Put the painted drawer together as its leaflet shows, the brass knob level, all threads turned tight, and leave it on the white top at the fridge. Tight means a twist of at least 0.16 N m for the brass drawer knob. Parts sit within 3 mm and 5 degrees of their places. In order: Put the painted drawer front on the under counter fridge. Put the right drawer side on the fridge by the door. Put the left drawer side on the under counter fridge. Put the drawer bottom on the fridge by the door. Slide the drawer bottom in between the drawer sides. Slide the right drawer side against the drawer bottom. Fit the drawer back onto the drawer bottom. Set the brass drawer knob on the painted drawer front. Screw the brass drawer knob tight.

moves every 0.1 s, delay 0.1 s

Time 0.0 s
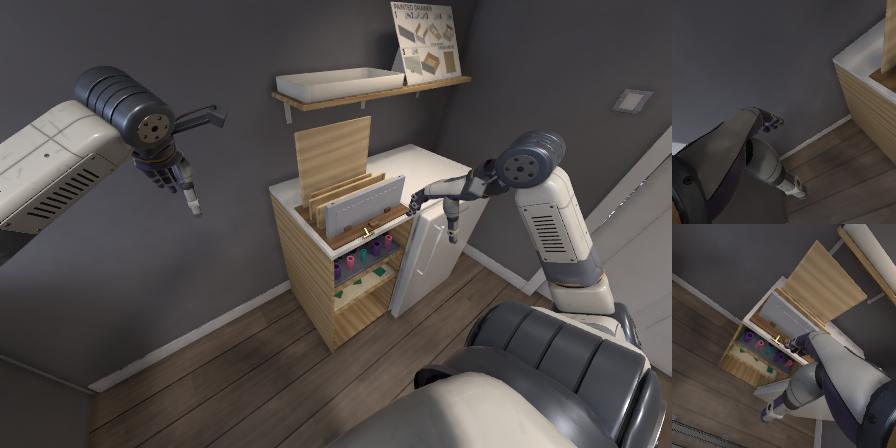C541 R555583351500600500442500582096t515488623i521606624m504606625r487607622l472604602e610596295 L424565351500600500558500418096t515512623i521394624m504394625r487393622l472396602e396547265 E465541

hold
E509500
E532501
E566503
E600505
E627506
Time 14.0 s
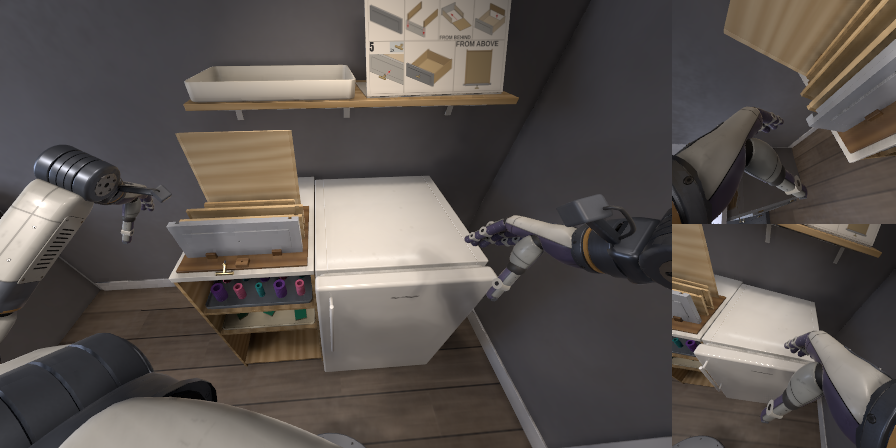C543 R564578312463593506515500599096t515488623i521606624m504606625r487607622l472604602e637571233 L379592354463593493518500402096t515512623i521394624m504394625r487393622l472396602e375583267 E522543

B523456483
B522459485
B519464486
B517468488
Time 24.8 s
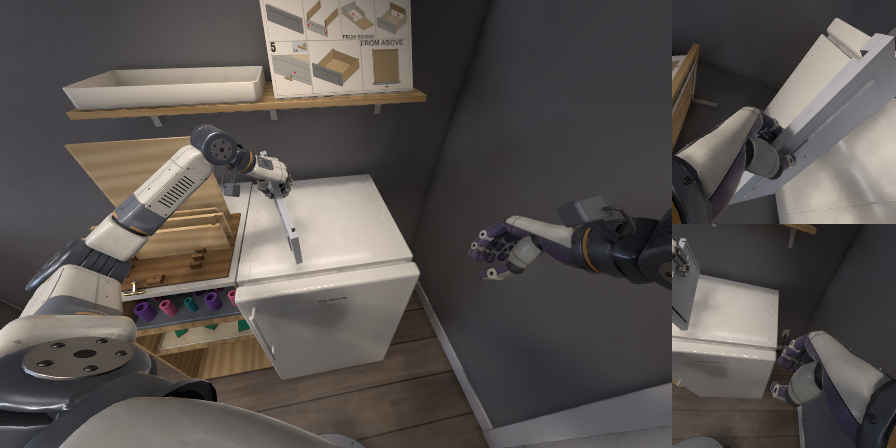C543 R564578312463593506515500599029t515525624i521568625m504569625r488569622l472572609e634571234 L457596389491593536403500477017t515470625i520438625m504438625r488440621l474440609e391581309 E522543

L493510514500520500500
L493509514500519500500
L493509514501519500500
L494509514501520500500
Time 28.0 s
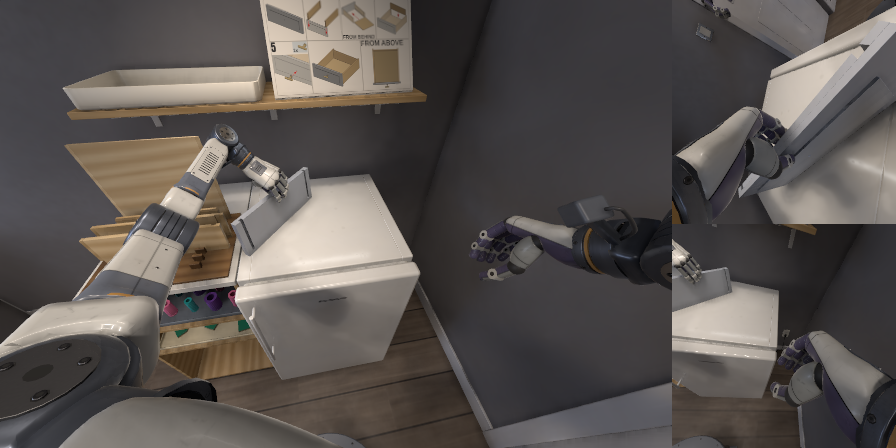C543 R564578312463593506515500599029t515525624i521568625m504569625r488569622l472572609e635571234 L450611407520593531414501552013t514468624i523440626m504440625r487441621l473444609e416577329 E522543

L500499499
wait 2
L500500499t503481494i498511496m500506497r500502499
Lt500501500i500501500m500501500r500501500
Lt500502500i500498500m500498500r500498500l500498500
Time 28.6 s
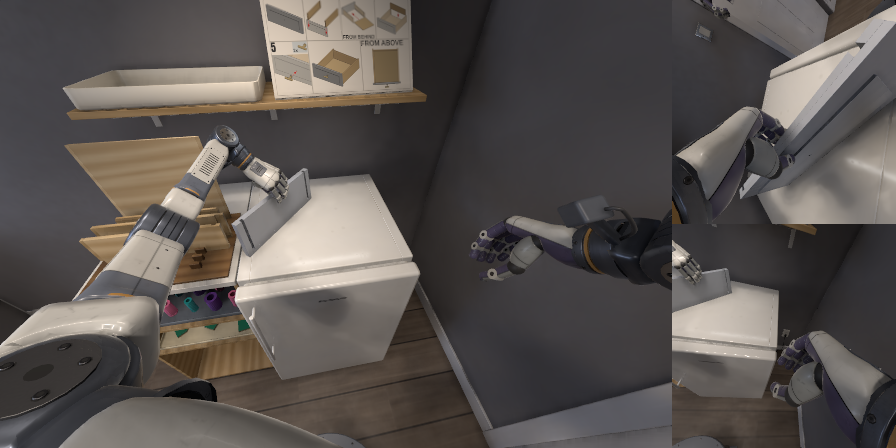C543 R564578312463593506515500599029t515525624i521568625m504569625r488569622l472572609e634571234 L450612407520593532414501552014t514469625i523439626m503440625r487441621l473444609e416577329 E522543

L500500500t500503500i501496500m500496500r500495500l500495500
L500500500500499500500t500508499i500490499m500490499r500490500l500490500
Lt501509500i499489500m500489500r500490500l500486500
R500500500 Lt501506500i498493500m500493500l499488500
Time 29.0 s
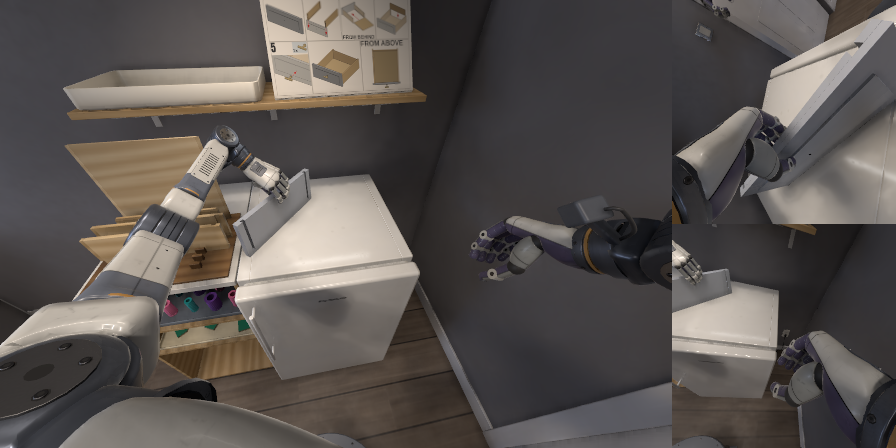C543 R564578312463593506515500599029t515525624i521568625m504569625r488569622l472572609e634571234 L450612407519593532414501551031t514477624i523430625m504431625r487432621l473434609e416578329 E522543

Lt501501500i498498500r500496500l500492500
Li499501500
hold
L497495495e491499496
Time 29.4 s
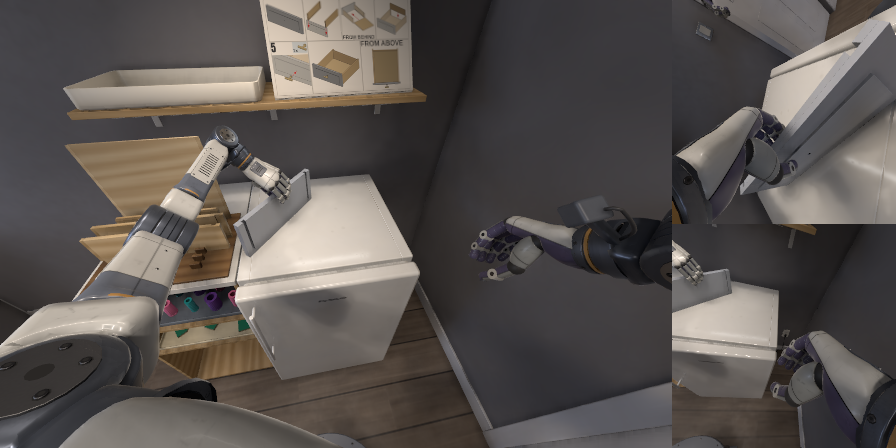C543 R564578312463593506515500599029t515525624i521568625m504569625r488569622l472572609e634571234 L450612407519593532414501551034t515478624i521428626m503428625r487428621l473426609e416578329 E522543

L491484486
L485476479
L484472475
L485474476500499501500
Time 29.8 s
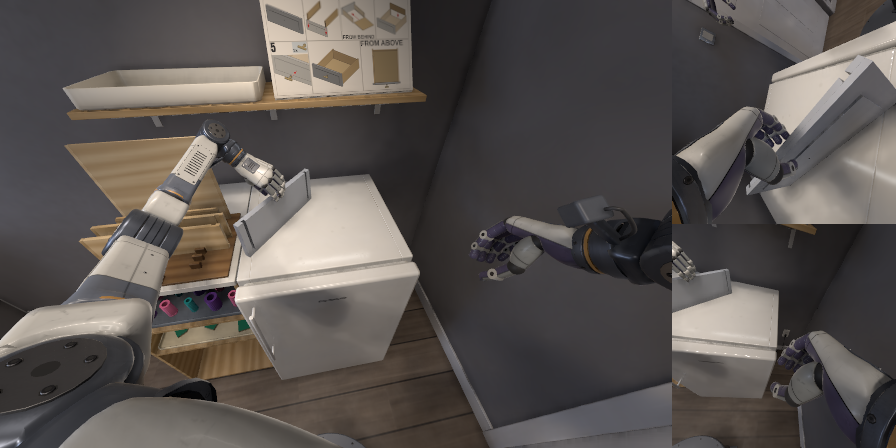C543 R564578312463593506515500599029t515525624i521568625m504569625r488569622l472572609e635571234 L446603400519593532414500551034t515478624i521429626m503428625r487428621l473426609e406578324 E522543

L487477477499497502500
L489482479497494504500
L491486480496491507500
L493490481495488509500
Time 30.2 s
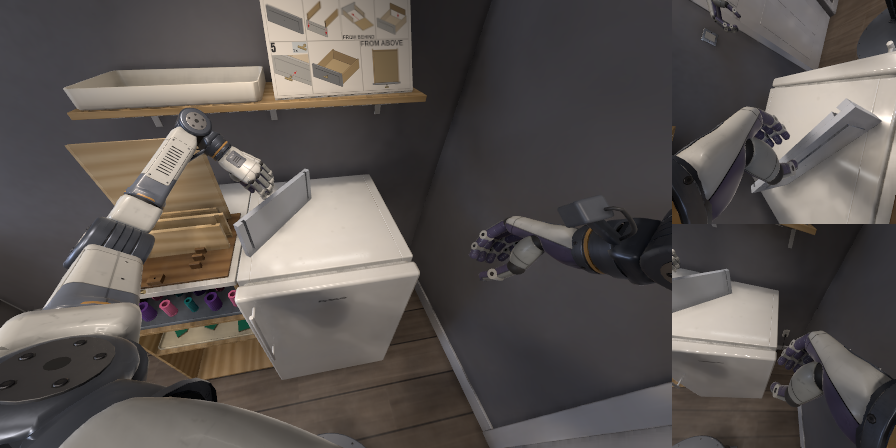C543 R564578312463593506515500599029t515525624i521568625m504569625r488569622l472572609e634571234 L440596391511594531410496544034t515478624i521429626m503428625r487428621l473426609e397576317 E522543

L494492481495485511500
L494493481494484512500
L494494481494484512500
L494494482495484511500
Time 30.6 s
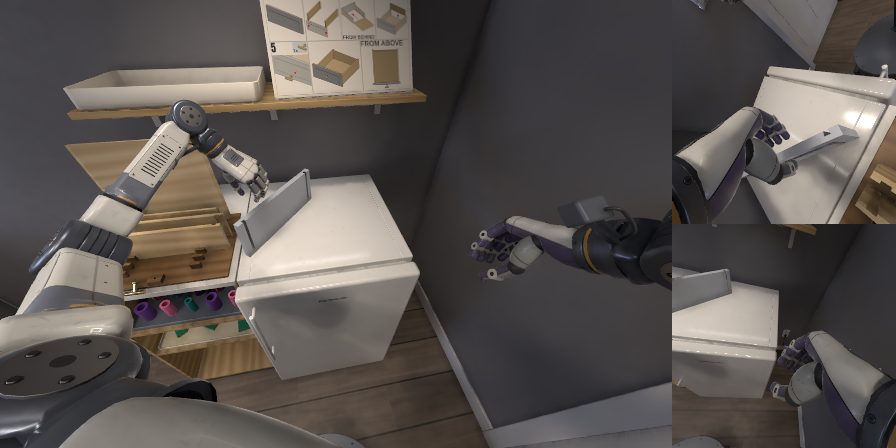C543 R564578312463593506515500599029t515525624i521568625m504569625r488569622l472572609e634571234 L437593383489597524405483525034t515478624i521429626m503428625r487428621l473426609e391573313 E522543

L494494482496484510500
R500500500 L496495484497484509500
L500496487499482508500
R498502507 L506497493501482507500
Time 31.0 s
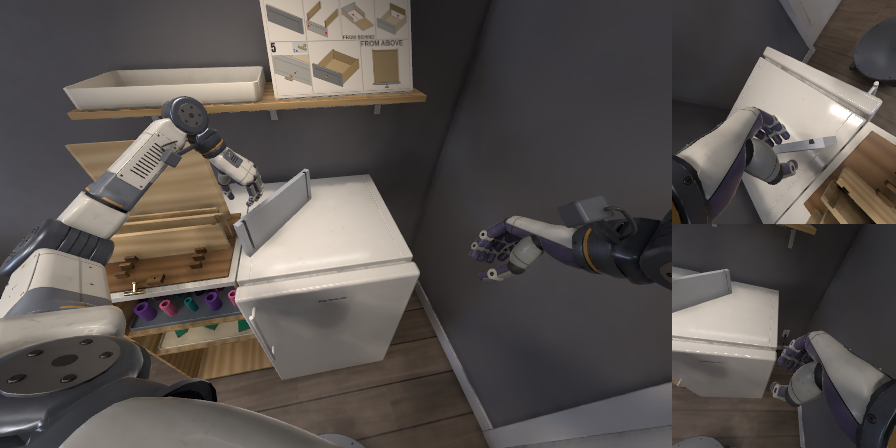C543 R564578312463593506515500599029t515525624i521568625m504569625r488569622l472572609e635571234 L435590376472595515404471503034t515478624i521429626m503428625r487428621l473426609e387570310 E522543

R494504520 L513498499502481507500
R490506531 L518500504502481506500
R488507535 L522502508502481506500
R488507535 L523502509503481506500
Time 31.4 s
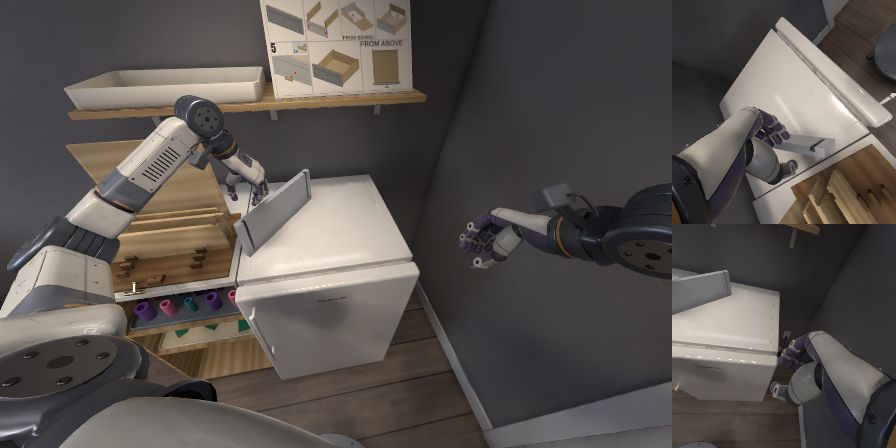C543 R561580322462593505515500599029t515525624i521568625m504569625r488569622l472571609e630573244 L441590376460591508410463476034t515478624i521429626m503428625r487428621l473426609e391571314 E522543

R489506533 L523501508504482505500
R489506533 L523500507505482504500
R488507533 L522501507506481502500
R488507534 L522501508507481501500
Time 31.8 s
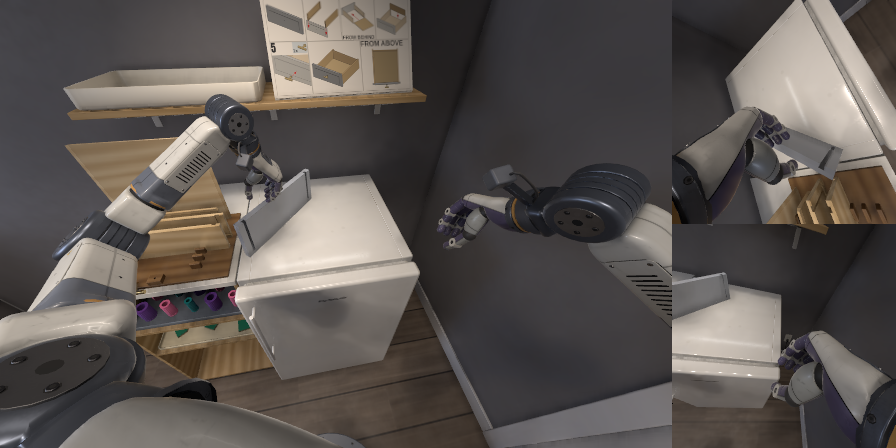C543 R556583336462593505515500599029t515525624i521568625m504569625r488569622l472571609e624575256 L450590379453588502422460451034t515478624i521429626m503428625r487428621l473426609e399574320 E522543

R489506534 L522501508507482501500
R489506533 L523501508507482500500
R489507533 L522501508508482500500
R489507533 L522501508508482499500e517502510
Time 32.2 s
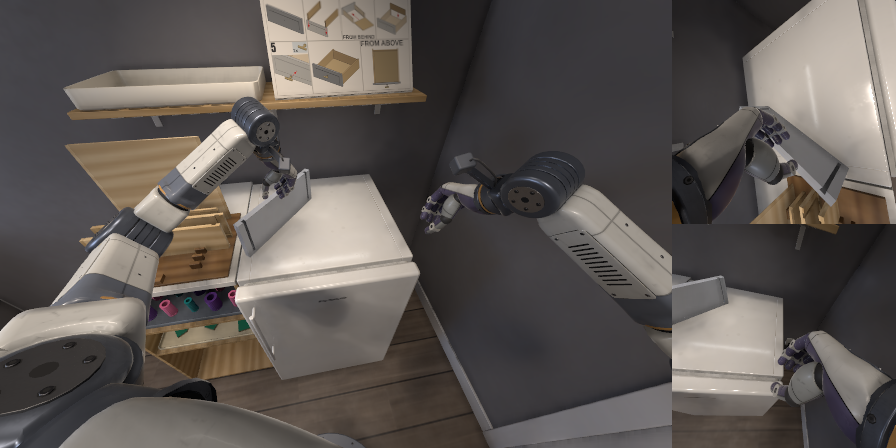C543 R552586350462593505515500599029t515525624i521568625m504569625r488569622l472571609e617576266 L459591383453588499438466429034t515478624i521429626m503428625r487428621l473426609e407576325 E522543

R488507534500501499500 L523501508509482498500
R489506533 L522501508509483496500
R488506533 L523500507510484495500
R489506533 L522500507510484494500
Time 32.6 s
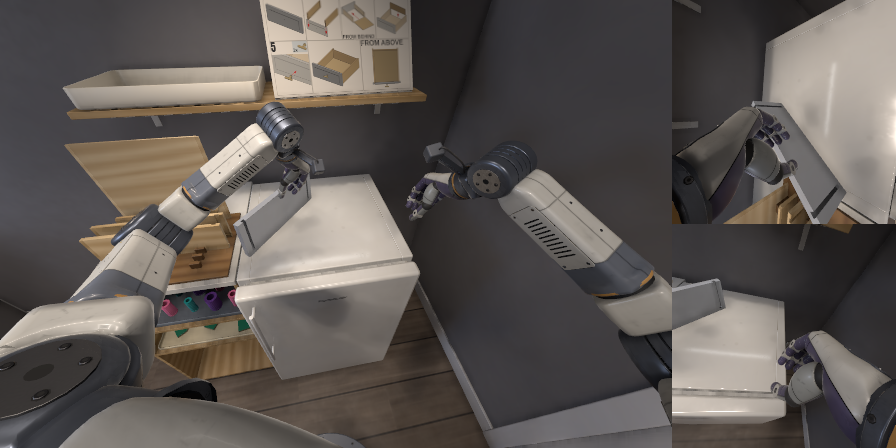C543 R547588363463593505515501599029t515525624i521568625m504569625r488569622l472571609e608575275 L468591386457590499457479412034t515478624i521429626m503428625r487428621l473426609e415577328 E522543

R488506534e478494519 L523500507510484494500
R489506531e479494517 L521501507509484494500
R491506527e481494515 L520501507509486494500
R493504521 L517501505508489495500
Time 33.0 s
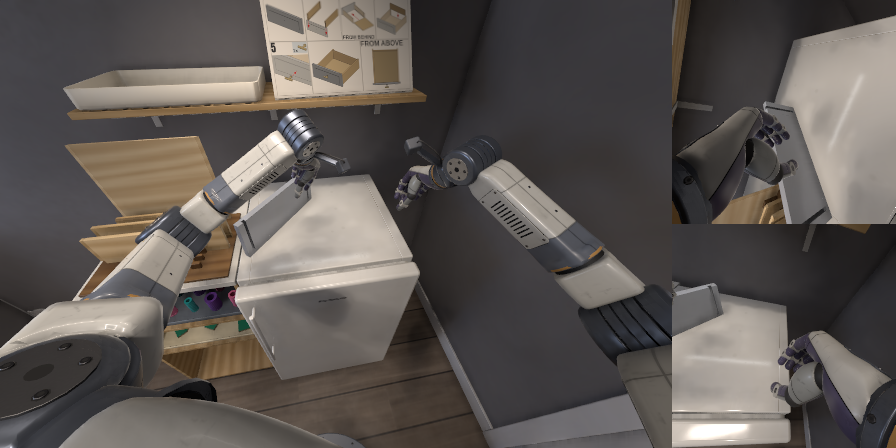C543 R543591376463593505515501599029t515525624i521568625m504569625r488569622l472571609e599573282 L478591389465594503477494403034t515478624i521429626m503428625r487428621l473426609e422580330 E522543

R495502515 L512500503506492497500
R497502508 L506500502503495498500
hold
hold
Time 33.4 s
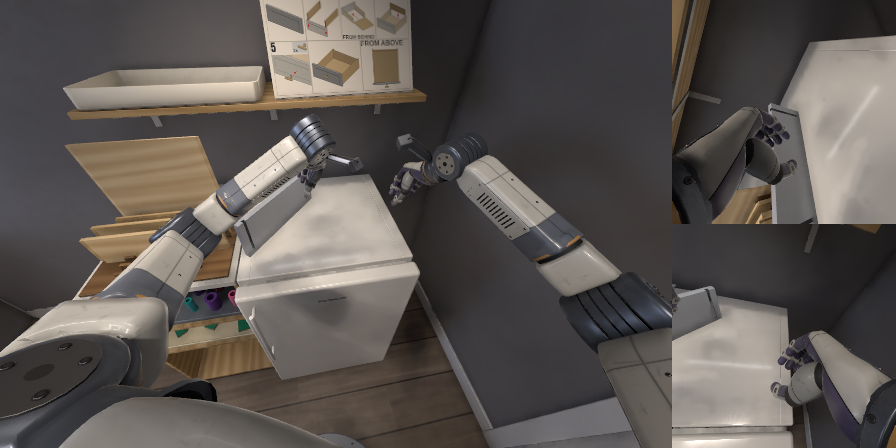C543 R541592381463593506515500599029t515525624i521568625m504569625r488569622l472571609e596572285 L481592390468595505485500401034t515478624i521429626m503428625r487428621l473426609e425581331 E522543

R500500500
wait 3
R499500500
R499500501 L500501501
hold
hold
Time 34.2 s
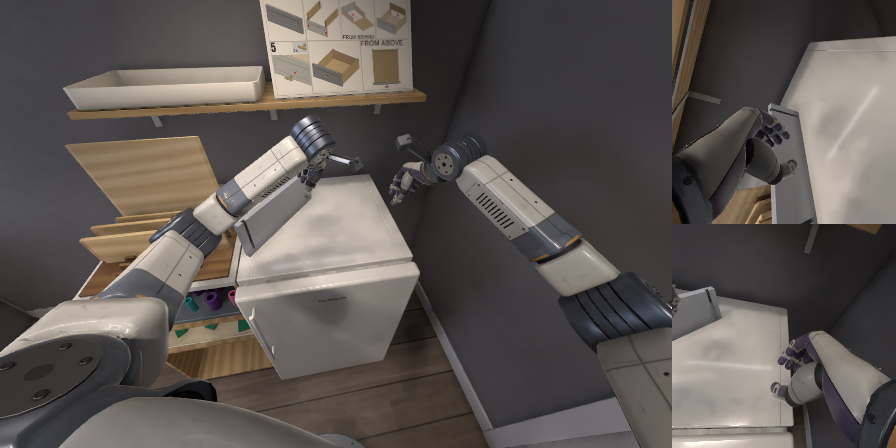C543 R541592381463593506515500599029t515525624i521568625m504569625r488569622l472571609e595572285 L481592390468595505484500401034t515478624i521429626m503428625r487428621l473426609e425582331 E522543

hold
hold
B497505503
B492513508
B486523515
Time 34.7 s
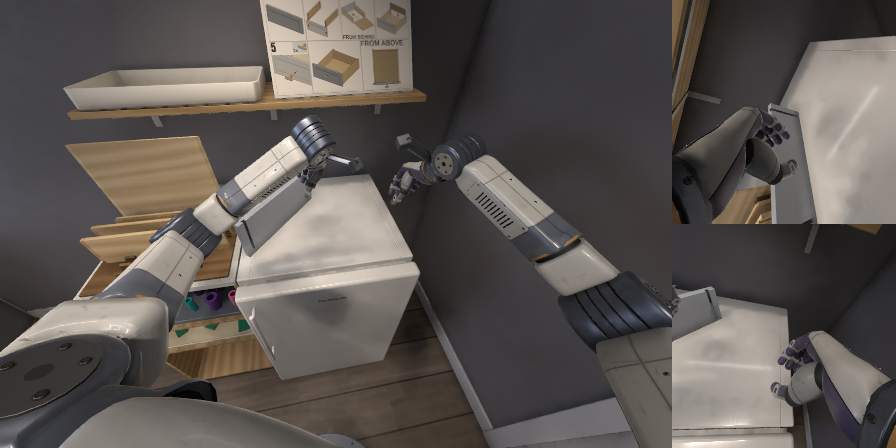C543 R541592381463593506515500599029t515525624i521568625m504569625r488569622l472571609e593572285 L481592390468595505484500401034t515478624i521429626m504428625r487428621l473426609e422582330 E522543

B481532521
B476540526
B473548530
L500499499 B471555534
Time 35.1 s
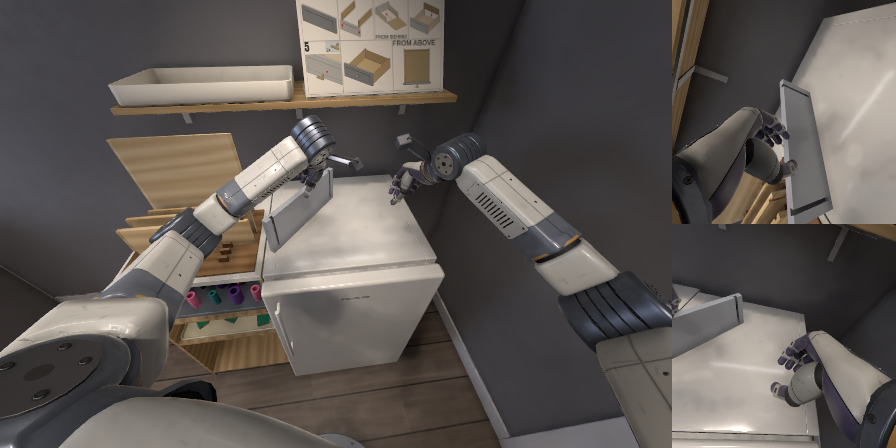C543 R541592381463593506515500599029t515525624i521568625m504569625r488569622l472571609e591572286 L481592390468595505484500401034t515478624i521429626m504428625r487428621l473426609e420582330 E522543

B470559536
B470562537
B471564538
B474563537
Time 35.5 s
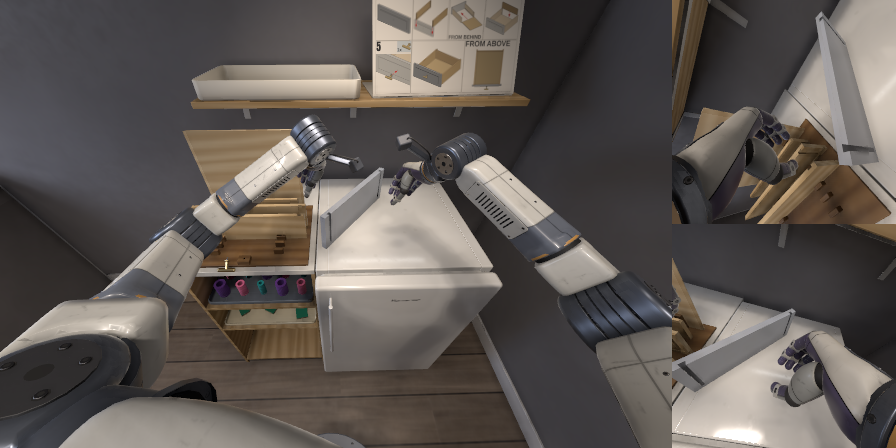C543 R541592381463593506515500599029t515525624i521568625m504569625r488569622l472571609e591572286 L481592390468595505484500401034t515478624i521429626m504428625r487428621l473426609e420581330 E522543

B477561536
B480557534
B484550529
B488542524
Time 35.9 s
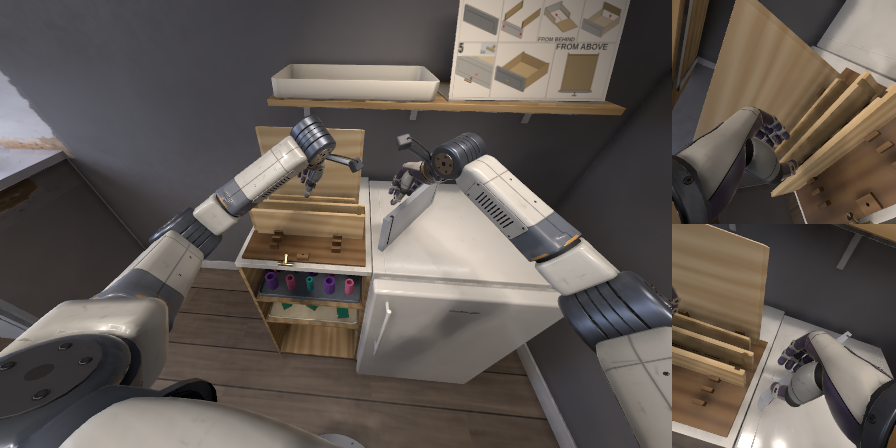C543 R541592381464593506515500599029t515525624i521568625m504569625r488569622l472571609e593572286 L481592390469595505484500401034t515478624i521429626m503428625r487428621l473426609e423581330 E522543

B491535520
B494524514
B496514508
hold
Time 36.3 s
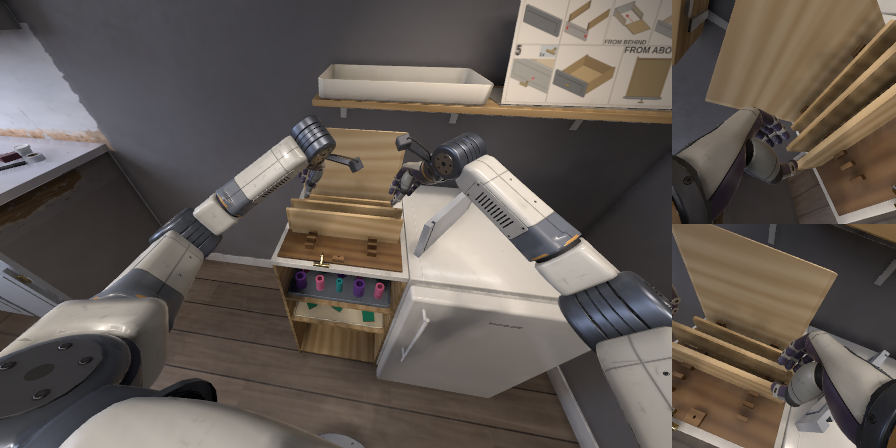C543 R541592381464593506515500599029t515525624i521568625m504569625r488569622l472571609e596572285 L481592390469595505484500401034t515478624i521429626m503428625r487428621l473426609e426582330 E522543

hold
hold
hold
hold
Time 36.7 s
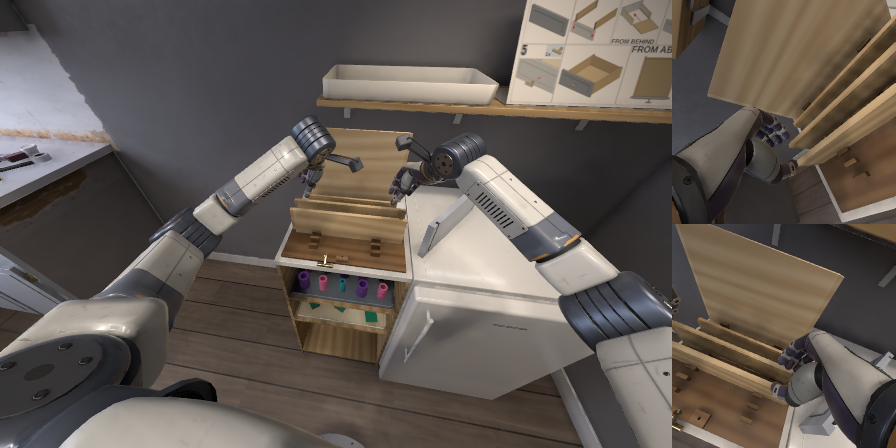C543 R541592381463593506515500599029t515525624i521568625m504569625r488569622l472571609e595572285 L481592390468595505484500401034t515478624i521429626m504428625r487428621l473426609e425581331 E522543

hold
hold
hold
R501513501 L501513501t500497500i500503500m500503500r500503500l500503500
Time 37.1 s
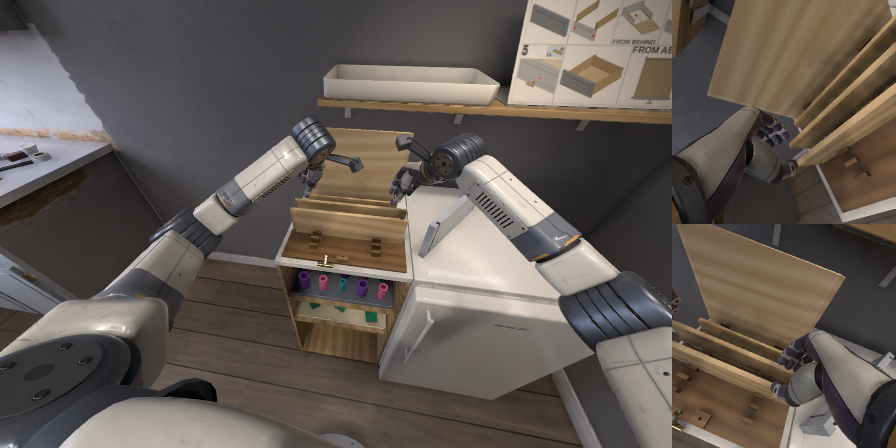C543 R541592381463593506515500599029t515525624i521568625m504569625r488569622l472571609e595572285 L481592390468595505484500401034t515478624i521429626m503428625r487428621l473426609e425581331 E522543

R500526501 L500526502t500494499i500504499m501501500
R500534502 L500534502t500498500i500502500m500502500
R501532502 L500532503t501493499i500504499m500502500
R500530501 L501530501t500502500i500499500m500499500
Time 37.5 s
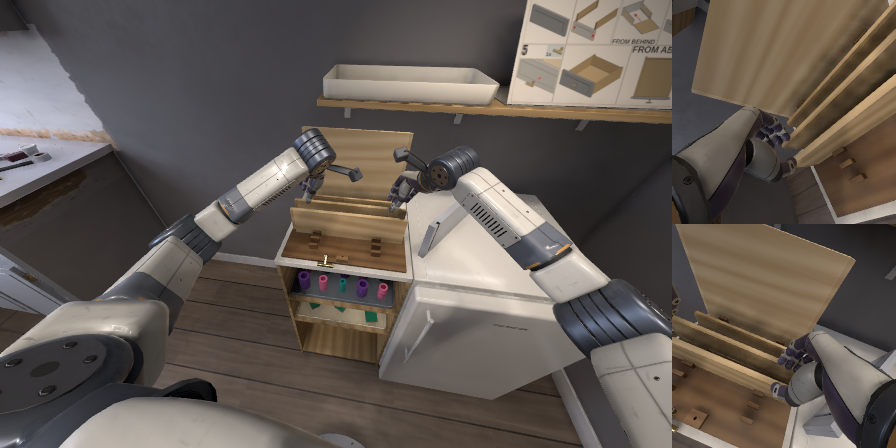C543 R541602381463593506515500599029t515525624i521568625m504569625r488569622l472571609e595578283 L481602391468595505484500401028t515474624i521432625m504430625r487431621l473429609e424587328 E522543

R500526500 L500526501m500500501
R500523500 L500523500t500504501
R500521500500501500500 L500521500t500501501m500501500
R500517501 L500518500
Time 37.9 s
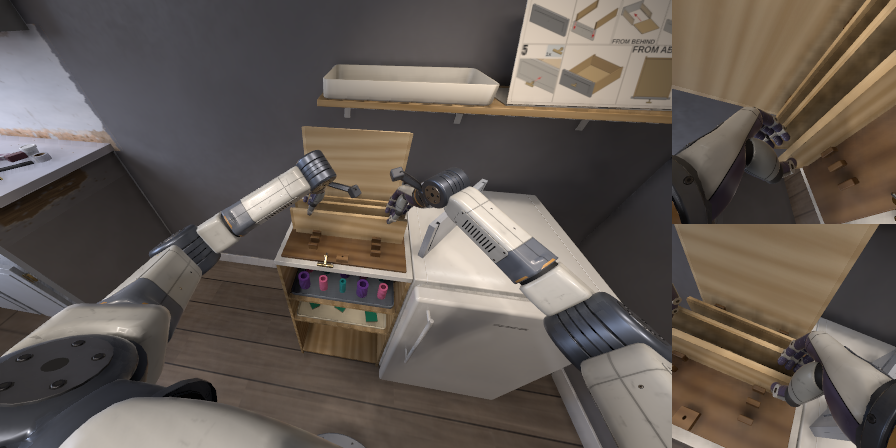C543 R541612382463593506515500599029t515525624i521568625m504569625r488569622l472571609e594583282 L481612391468595505484500401029t515475624i521431625m504431626r487431621l473429609e423591326 E522543

R500515500 L500515500500501500500
R500510500 L500510500
R500507500 L500507500
hold
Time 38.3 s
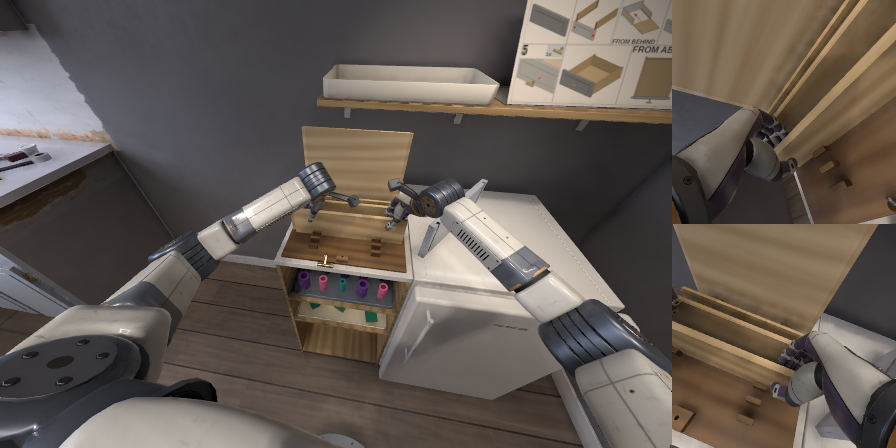C543 R541617382463593506516500599029t515525624i521568625m504568625r488569622l472571609e593585281 L481617391468595505484500401029t515475625i521431625m504431625r487431621l473429609e422592325 E522543

hold
Rm500502500
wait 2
Rm499503500
R501502501
Rm499504501
L500501502
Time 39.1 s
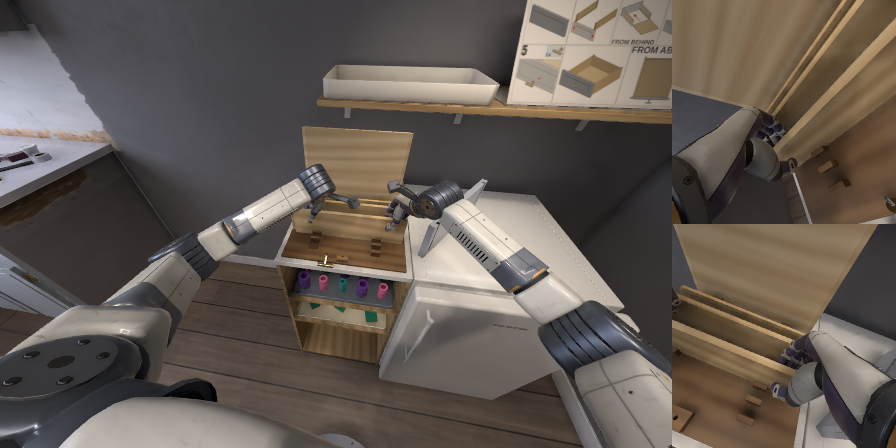C543 R541618382464593507516499599029t515525624i521568625m504568625r488569622l472571609e593585281 L481618391468595505484500401029t515475625i521431625m504431625r487431621l473429609e423592325 E522543

hold
L501501501
hold
hold
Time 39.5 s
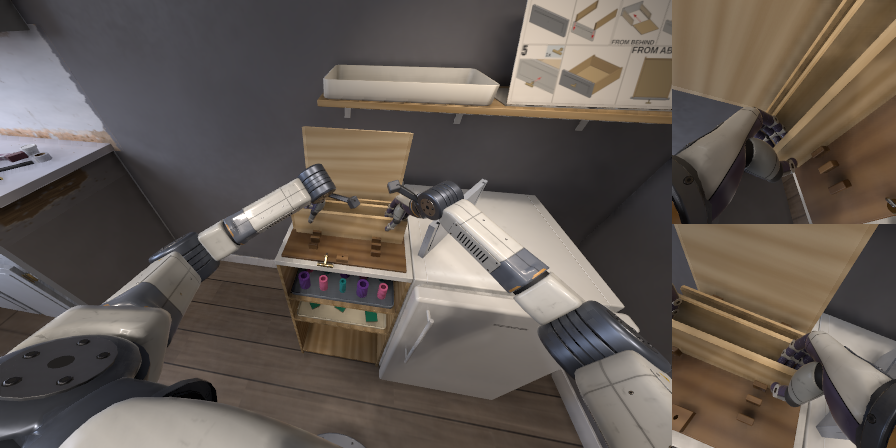C543 R541618382464593507516499599029t515525624i521568625m504568625r488569622l472571609e593585281 L481618392468595505484500401029t515475625i521431625m504431625r487431621l473429609e423593325 E522543

Rt500505500i500496500m500496500r500495500l500495500 Lt500494500i500504500m500505500r500505500l500505500
Rm500495500
Rt500505500i500496500m500495500r500495500l500495500 Lm500505500r500505500l500505500
Rt500504500i500496500m500495500r500495500l500495500 Lt500495500i500504500m500505500r500505500l500505500
Rt500504500i500496500m500495500r500495500l500495500 Lt500495500i500504500m500505500r500505500l500505500
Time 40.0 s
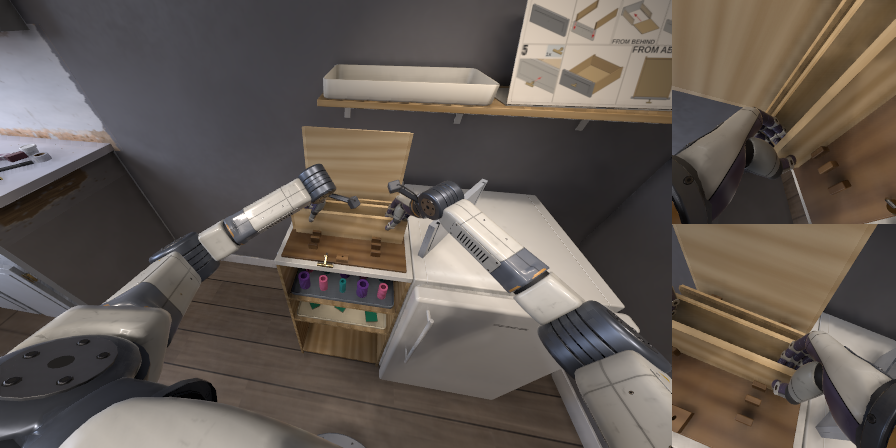C543 R541618382464593506516500599019t515530624i521564625m504563625r488564622l472566609e593585281 L481618391468595505484500401018t515469625i521435625m504437625r487436621l473434609e423592325 E522543

Rt500504500i500496500m500495500r500495500l500495500 Li500504500m500505500r500505500l500505500
Rt500504500i500495500m500495500r500495500l500495500 Lt500495500i500504500m500505500r500505500l500505500
Rt500504500i500495500m500495500r500495500l500495500 Lt500500499i500504501m500505500r500505500l500505500
Rt499500500i500495500m500500499r500494500l500495500 Lt500500499i500504500m500500499r501500500l500505500
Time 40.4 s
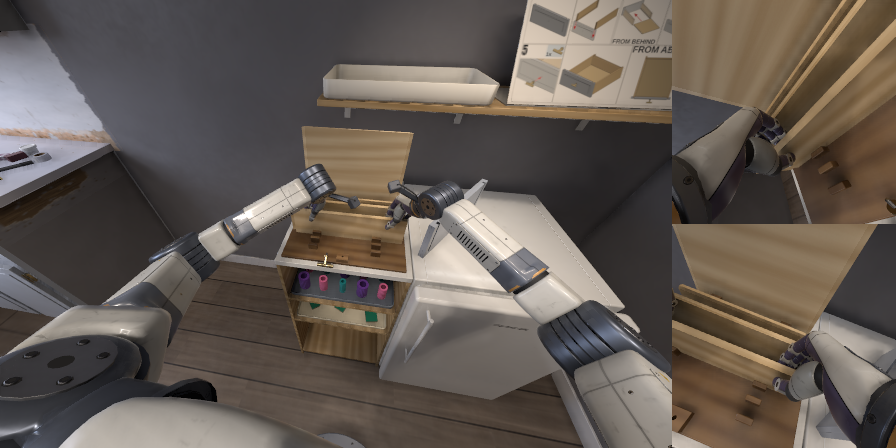C543 R541618382463593506516500599010t515533625i521559625m504558626r488558622l472560609e593585281 L481618391468595505484500401010t515466625i521440625m504442626r487442622l473441609e423592325 E522543

Ri500495500m500501499r500500499l500494500 Li500505500m500499499r500499500l500505500
Rt500504499i500499500m500498499r500498499 Li500506500l500504500
Rt501515496i500496498m500495499r500497499l501498500 Lt500494499i500503499m500502500r500501500l500502500
Rt503526491i499491496m500492498r500497499l501498499 Lt501483495i499507497m500505499r500502499
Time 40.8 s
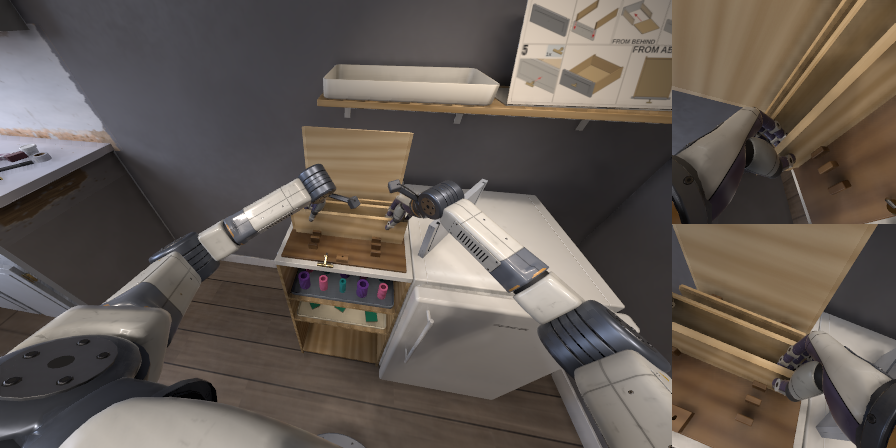C543 R541618382463593506516500599010t515532625i521556626m504557625r487556622l472555610e593585281 L481618391468595505484500401010t515468624i521444627m504441625r487442622l473446609e423592325 E522543

Rt504532487i499487494m501492497r501496498l501497499 Lt503473490i499512494m501508497r501504499
R500495500r501495498l501497499 L500494500t503472488i499515493l500501500
R500484500i499486494m501491496r501496498e504490502 L500484500t503472488i499516493m501509496l500502499
R500472500 L500472500r500504499
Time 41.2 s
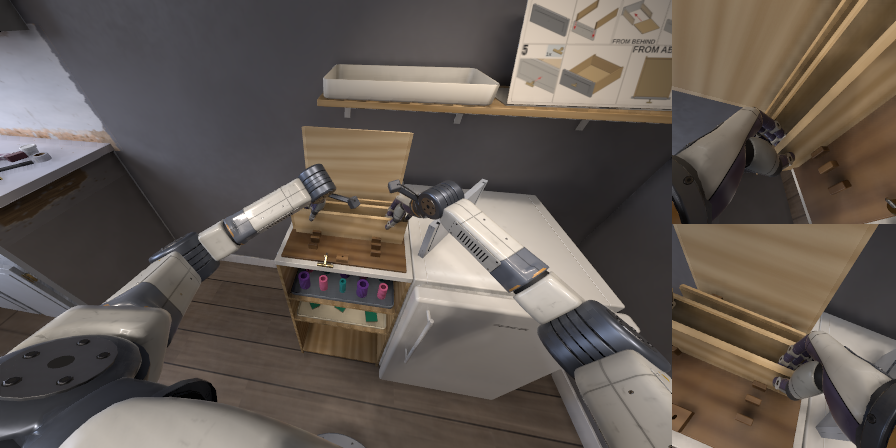C543 R541617381463593506516500599007t515534625i521555625m505556625r488556622l472555610e594584281 L481617391468595505483500401006t515465624i522443626m504443625r488443622l473446609e423592325 E522543

R500463499 L500463500r500504498l501502499
R500459499 L500458499l501501500e504481511
R500453500 L500454500
R501453499 L502454499
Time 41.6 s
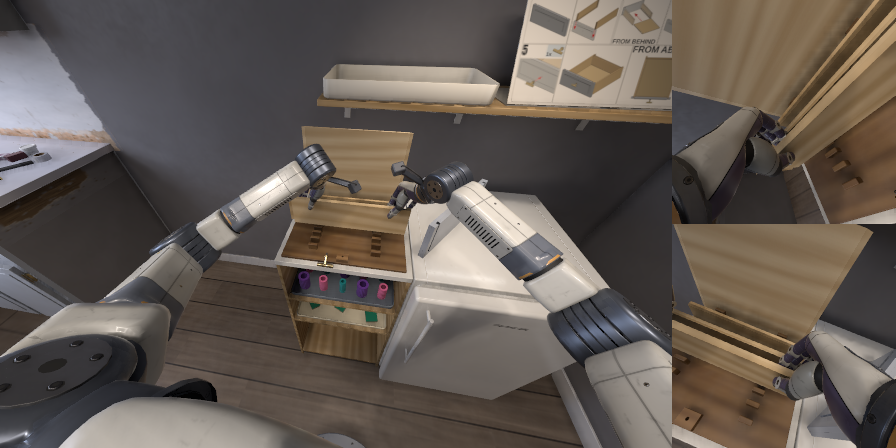C543 R541602381463593506516500599006t515534625i520555625m504555625r488556621l472555610e595576284 L481602391468595505483500401006t516465624i522444625m505443625r488443621l473447609e424585329 E522543

R505455496500501500500 L506455498
R513463490500503500500 L514462494500502500500
R523473482500505500500e522489489 L525472491500504500500
R533484474500507500500e531496480 L536483487500506500500
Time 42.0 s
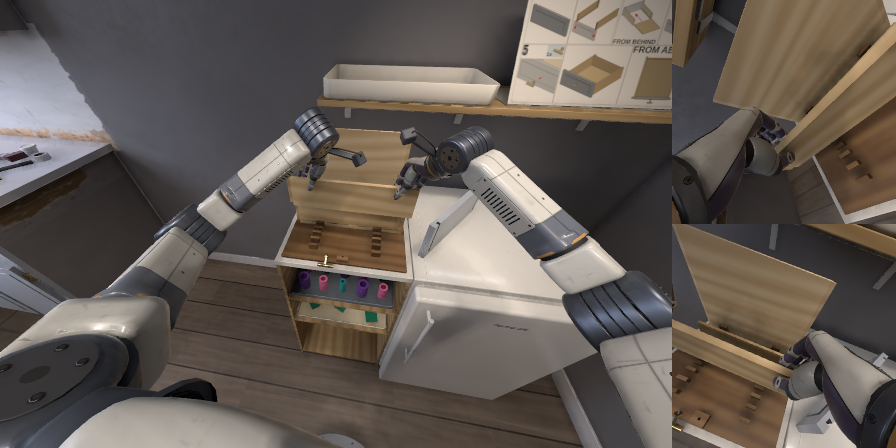C543 R545585379464593507518500598006t515534625i520555625m504555625r488556621l472555610e600569283 L485585390468595506481500402006t515465624i522444625m505443625r488443621l472447609e431578333 E522543

R541493468500508501500e536504472 L545492484500507500500
R544499465499509501500e536507468 L549498482500508500500r500503499l502501499
R545500464499510500500e535506465 L551499482500509500500
R543500464499510500500e533504463 L550500481500509500500
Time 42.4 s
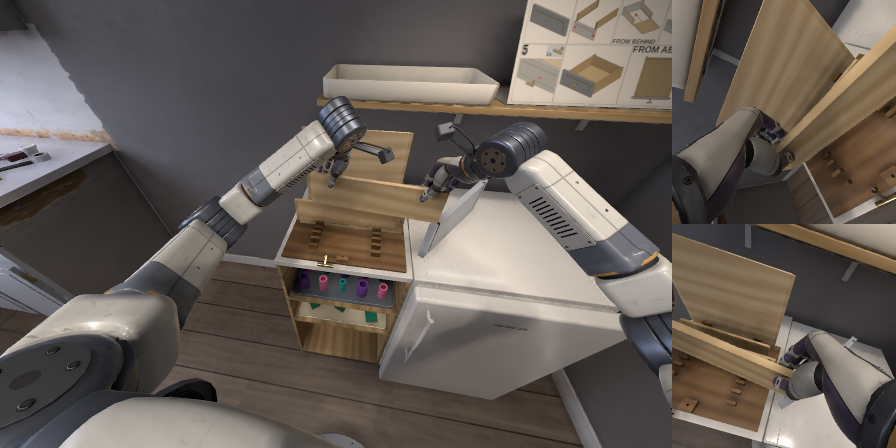C543 R561582366464593511528500596006t515534625i520555625m504555625r488555621l472555610e614571270 L503582384469595509471500404006t515465624i522444625m505443625r487443621l473447609e443577336 E522543

R543500464500509500500 L549499481500509499500
R542501464500509500500i500488495r500497499 L550499481500509499500l501500500
R542501464500510500500 L550499482500509499500
R541500465499510501500 L550500482500508500500
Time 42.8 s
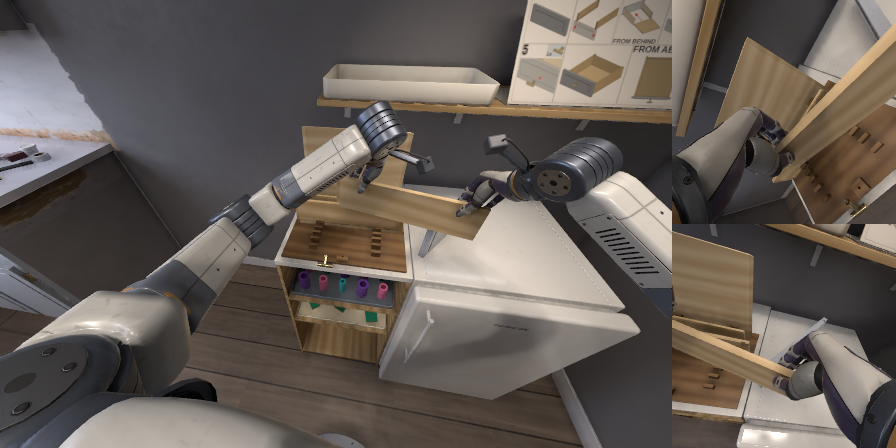C543 R578582352466593516540499591006t515534625i521555625m504555625r487556621l472555610e626572254 L523582377470595513459500409006t515465624i522444625m505443625r487443621l473447609e458577336 E522543

R540500465499509501500 L549499482500509500500e531487499
R539501466499509500500 L549499482500509499500e524476502
R538500466500510500500 L548499482501509499500e521468503
R538500466500510500500 L548499482500509499500e524471500
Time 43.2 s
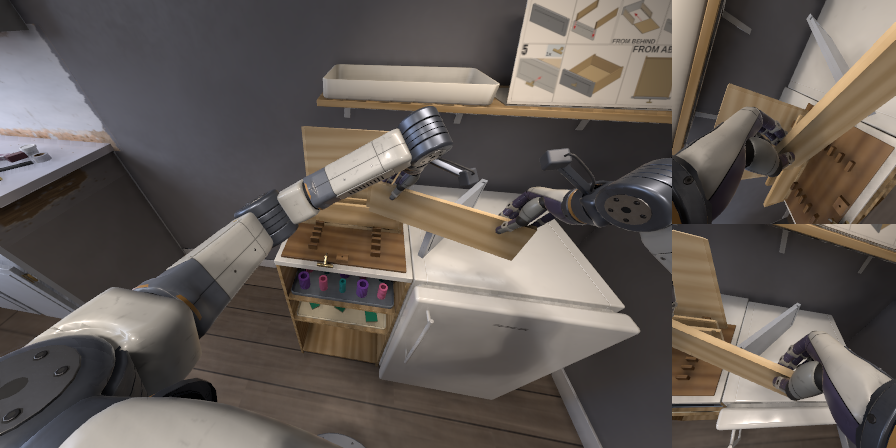C543 R595583338468593519552500586006t515534625i521555625m504555625r487556621l472554610e633571237 L543583370472595517447500415006t515465624i522444625m505443625r487443622l473447609e469569336 E522543

R538500467500509500500 L548499482500509499500
R538500468500509500500 L548500482500508499500
R537500468500510500500 L548500483500508499500
R536500468500510500500 L548499483500509500500e534485487
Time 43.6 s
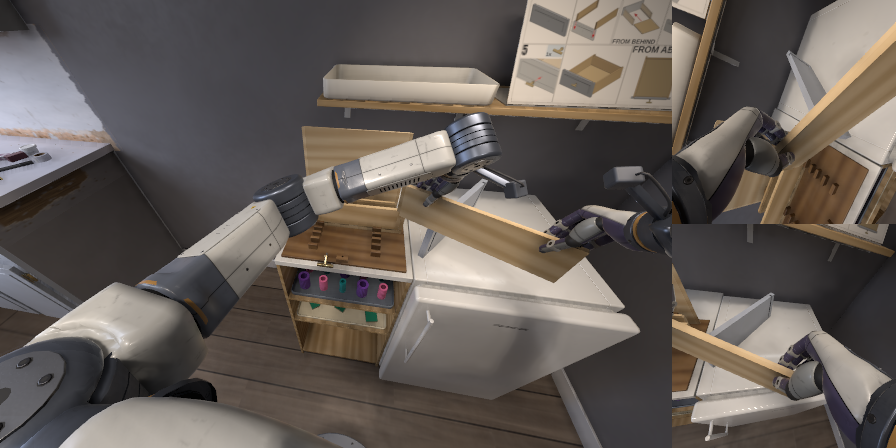C543 R610582324471593524562499578006t515534625i521555625m504555625r487556621l472555610e637568218 L563583363475595520437500422006t515465624i522444625m505443625r487443622l473447609e483563332 E522543

R533500470499509500500 L546499483500509500500e529476488
R529502474499509500500 L541501485500508499500e525474489
R523505479500507500500 L533505489500506499500e519479490
R515509487500505500500 L521508494500504499500i498516493r501504498l500499500e510487494
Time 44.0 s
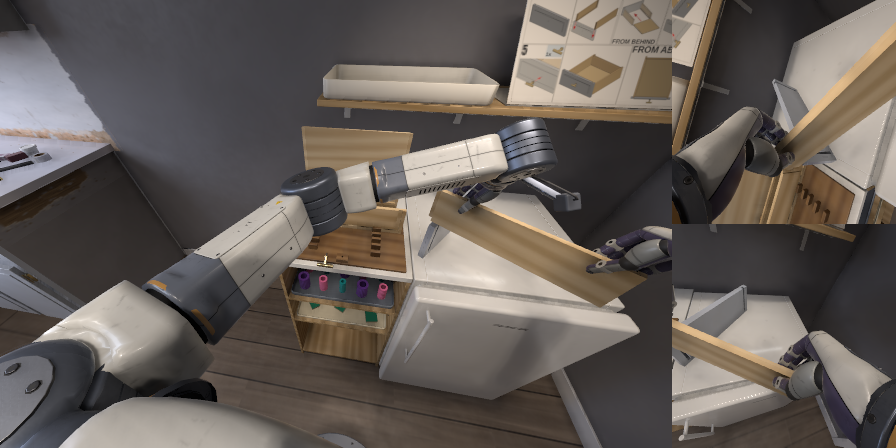C543 R623583313474593527571500570006t515534625i521555625m504555625r487556621l472555610e638562204 L581584357477595523428499430006t515465624i522444625m505443625r487443622l473447609e494554328 E522543

R507512494e499495489 L511511498500502499500e504495498
R502511499500502500500 L503511501500501499500e499498501
R499508501 L499509502e497497503
R499506501 L498505501
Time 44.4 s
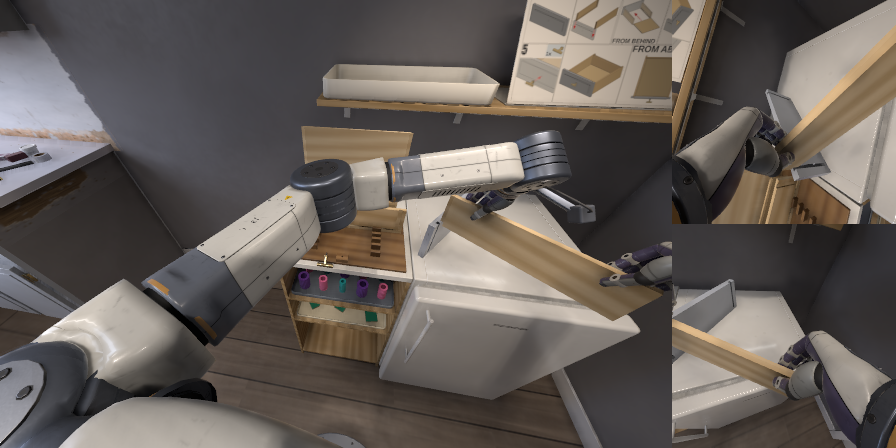C543 R626587311475593528574500568006t515534625i521555625m504555625r487556621l472555610e638561200 L586587356478595524426500433006t515465624i520444625m505443625r488443621l473446609e495552327 E522543

hold
hold
hold
hold
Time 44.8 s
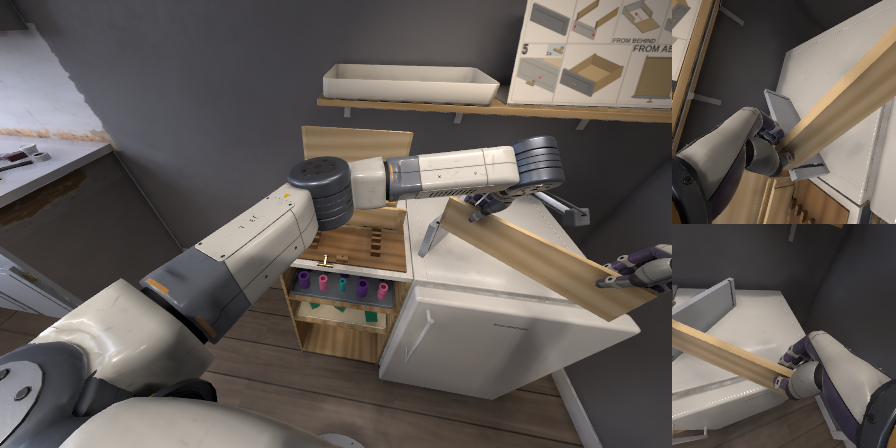C543 R626588311475593528574500568006t515534625i521555625m504555625r487556621l472555610e638561201 L585588356479595524426500433006t515465624i520444625m505443625r488443621l473446609e495552327 E522543

hold
hold
Rt503530487m500490495l502497499 L499499499
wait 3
R499500502499501501500 L498500502499499501500
R498501505 L497501504e499494501
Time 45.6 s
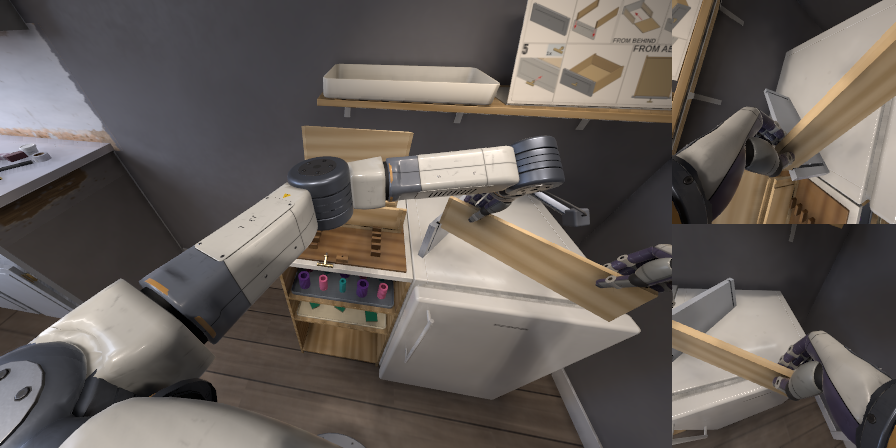C543 R626588311475593528573500568006t515534625i521555625m503555625r487556621l473555610e638561201 L585588356478595524426500433006t515465624i520444625m505443625r488443621l473446609e495552327 E522543

R498502505499501501500e501499505 L497502504e498492501
R498504503e500503504 L498503503e497493501
R499505500 L498505501e498500502
R500506500 L499505500e499502501
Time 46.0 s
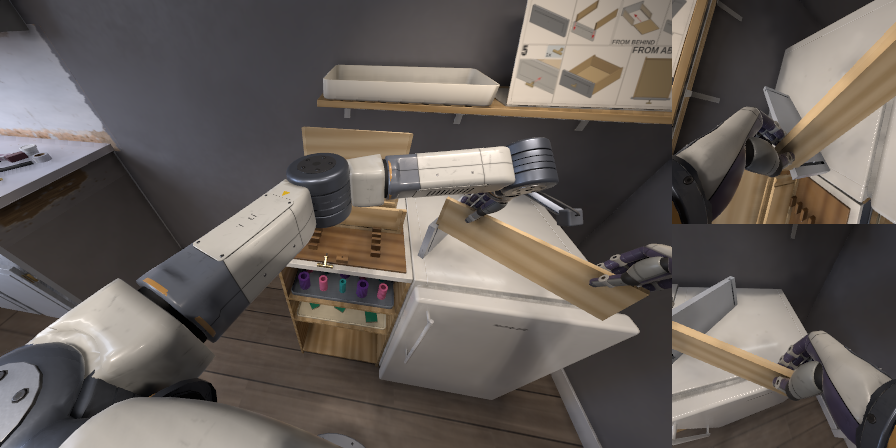C543 R625590313474593527574501568006t515534625i521555625m503555625r487556621l473555610e638563203 L584590357477595523426499433006t515465624i520444625m505443625r488443621l473446609e494550328 E522543

R500506500 L499507499e500503500
R500507500 L500506500t504473488m500510495r500503499l499499500
R500504500i499489496l500497499 L500504500
R500503499 L500503500
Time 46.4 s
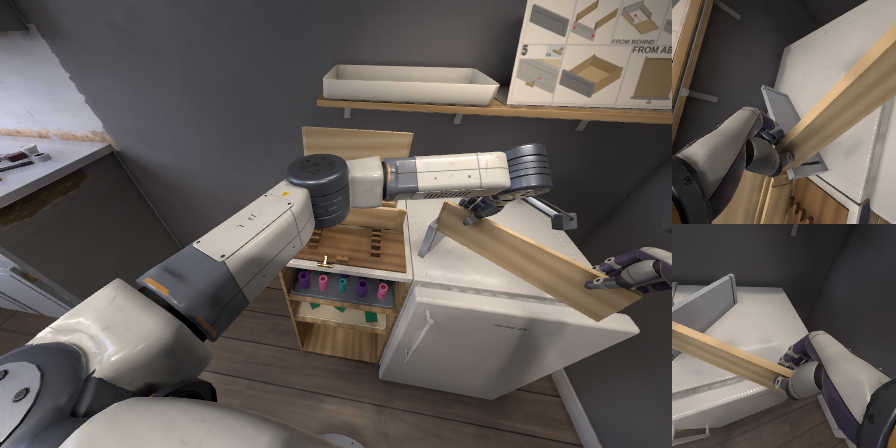C543 R625592313474593527574501568006t515534625i521555625m503555625r487556621l472555610e638563203 L584592357477595523426499432006t515465624i520444625m504443625r488443621l473446608e493551328 E522543

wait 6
R501499499
hold
hold
hold
